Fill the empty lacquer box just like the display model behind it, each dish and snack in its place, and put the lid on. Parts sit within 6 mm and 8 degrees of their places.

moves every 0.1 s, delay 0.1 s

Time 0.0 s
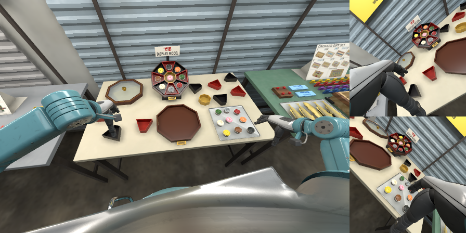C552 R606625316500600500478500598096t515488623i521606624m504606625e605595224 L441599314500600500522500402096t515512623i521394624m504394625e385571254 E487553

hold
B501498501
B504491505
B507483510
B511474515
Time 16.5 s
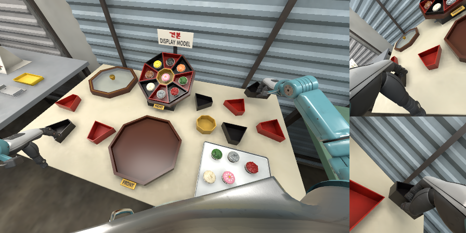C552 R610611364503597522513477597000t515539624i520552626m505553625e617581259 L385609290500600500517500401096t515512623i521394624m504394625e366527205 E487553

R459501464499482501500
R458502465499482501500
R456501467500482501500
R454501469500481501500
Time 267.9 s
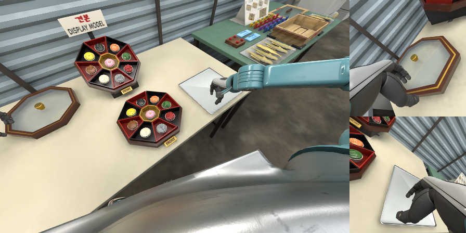C557 R551611343500600500476500597029t515516625i515577626m507544574e619538289 L327611303500600500531500405045t515483624i521423625m504423625e368539222 E481557

R530500497500492500500
R516500499500495500500
hold
hold
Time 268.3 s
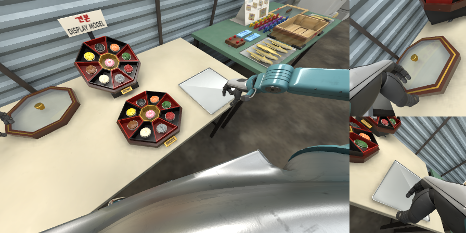C557 R564611341499600501464499593029t515516625i515577626m507544574e627539274 L327611303500600500531500405046t515483624i521423625m504423625e368539222 E481557

hold
B502502495
B509508481
B518516463
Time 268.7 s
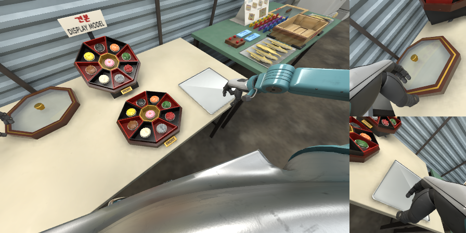C557 R564611341499600501464499593029t515516625i515577626m507544574e627539274 L327611303500600500531500405046t515483624i521423625m504423625e368539223 E481557

B524521452
B524520452
B518515464
B509508482
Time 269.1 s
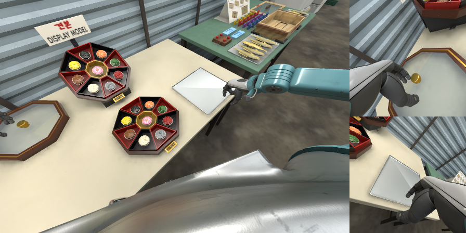C557 R565611341500600500464499593029t515516625i515577626m507544574e628539274 L327611303500600499531500405046t515483624i521423625m504423625e369539222 E481557

L501498498501500500500
hold
hold
hold
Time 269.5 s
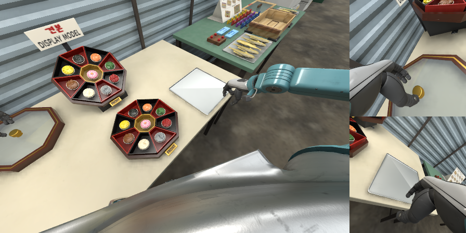C557 R564611341500600501464499593029t515516625i515577626m507544574e627539274 L326611303500600500531500405046t515483624i521423625m504423625e368539222 E481557

L500501501
hold
hold
hold
E514500
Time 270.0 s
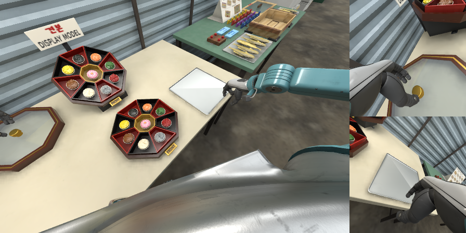C557 R564611341500600500464499593029t515516625i515577626m507544574e627539274 L327611303500600500531500405046t515483624i521423625m504423625e368539222 E481557

E542500
E575500
E599500
E607500
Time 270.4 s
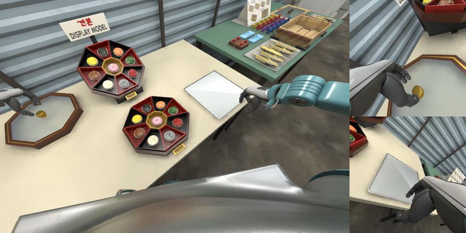C557 R586611325500600501483499599029t515516625i515577626m507544574e634539247 L346611336500600500512500401046t515483624i521423625m504423625e370539249 E493557

E595500
E565500
hold
hold
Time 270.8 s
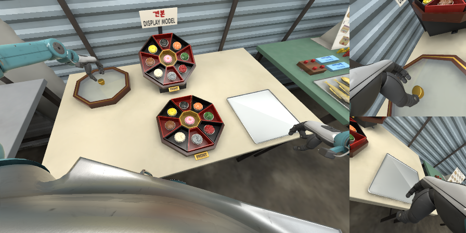C557 R616611286500600501521499598029t515516625i515577626m507544574e632539196 L397611386500600500474500404046t515483624i521423625m504423625e388539296 E515557

hold
hold
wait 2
L499507498
L498515496
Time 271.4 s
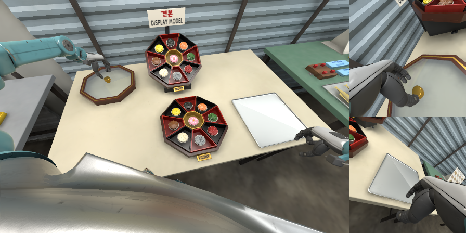C557 R618611283500600501524499597029t515516625i515577626m507544574e631539192 L402611389500600500471500404046t515483624i521423625m504423625e389539299 E516557

L498518497
L499517499t500497500i500503500m500503500
L500513500t500495500i500505500m500505500
L500508500t500495500i500505500m500505500
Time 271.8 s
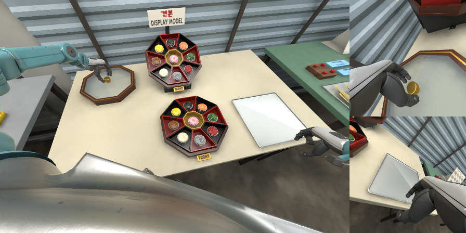C557 R618611283500600501524499597029t515516625i515577626m507544574e631539192 L401618388500600500471500404045t515483624i521424625m504423625e390542299 E517557

L501503500t500495500i500505500m500505500
Lt500496500i500505500m500505500
L500500500t500496500i500505500m500505500
Lt500496500i500505500m500505500
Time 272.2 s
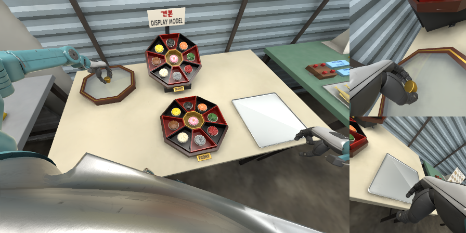C557 R618611283500600501524499597029t515516625i515577626m507544574e631539192 L401620388500600500471500404032t515477624i521430625m504430625e391544299 E517557

Lt500501500i499500500m500505500
Lt500498500i500502500m500501500
Lt501489498i500507498m500502499
Lt502480495i500513497m500505498
Lt502477493i499514495m500506497
Lt502477493i499516495m500508497
hold
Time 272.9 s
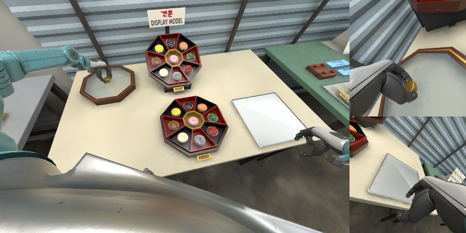C557 R618611283500600501524499597029t515516625i515577626m507544574e631539192 L401620388500600500471500404025t516474624i522433625m504435625e391544299 E517557

Lt502477493
Lt502476493i499516495
Lt502476492i499517495
Lt502475492
L500497500
L500492500
L500482500
L501474499
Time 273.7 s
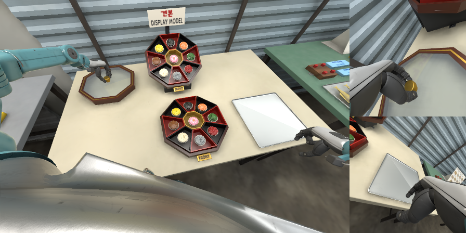C557 R618611283500600501524499597029t515516625i515577626m507544574e631539192 L401618387500600500471500404025t515474624i522433626m503434625e390543299 E517557

L503466496
L507465490
L517475477
L526488464e478489473
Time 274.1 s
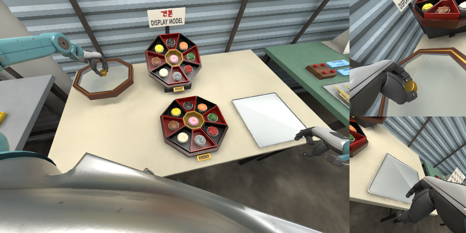C557 R618611283500600501524499597029t515516625i515577626m507544574e631539192 L403605384500600500471500404025t515474624i522433626m503434625e386537295 E517557

L531496457
L533499457
L534500457
L535500458
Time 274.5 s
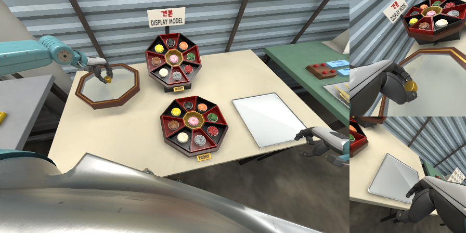C557 R618611283500600501524499597029t515516625i515577626m507544574e631539192 L417604366500600501471501404025t515474624i522433626m503434625e377535283 E517557

L537500459
L538500461
L539499462
L541500463
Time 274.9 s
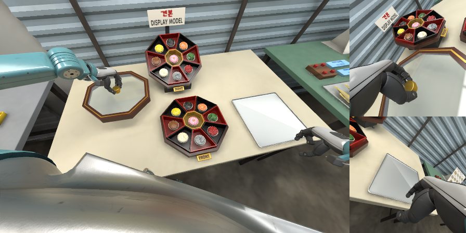C557 R618611283500600501524499597029t515516625i515577626m507544574e631539192 L432604349500600501471501404025t515474624i522433626m503434625e374537277 E517557

L542500465
L543499468e513495523
L545499470e520491532
L546500472e525493537
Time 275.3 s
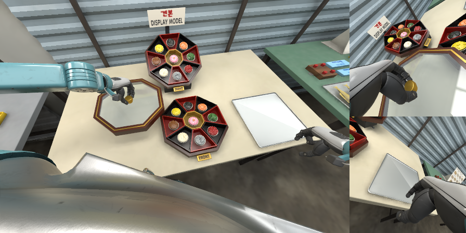C557 R618611283500600501524499597029t515516625i515577626m507544574e631539192 L451604334500600501471501404025t515474624i522433626m503434625e377536282 E517557

L548500474e534498542
L549500476499500500500e542498545
L550500479e551497545
L551499483e557499541
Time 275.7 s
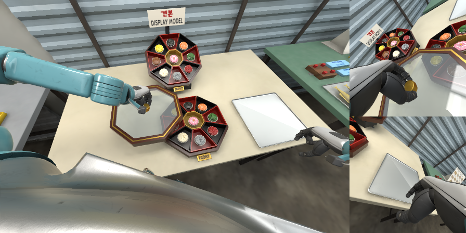C557 R618611283500600501524499597029t515516625i515577626m507544574e631539192 L471605323500600500471500404025t515474624i522433626m503434625e391534300 E517557

L552499486i498518494m501508497e560502535
L553500489e563504528
L554500493e562504521
L554499496e559504514
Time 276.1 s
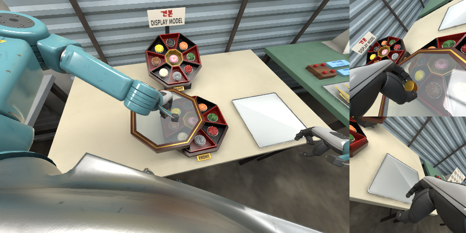C557 R618611283500600501524499597029t515516625i515577626m507544574e631538192 L494605317500600500471500404025t515474624i521433626m504435625e417535316 E517557

L554499499e556504508
L551499501e552504503
L539499502e536502501
L526498502
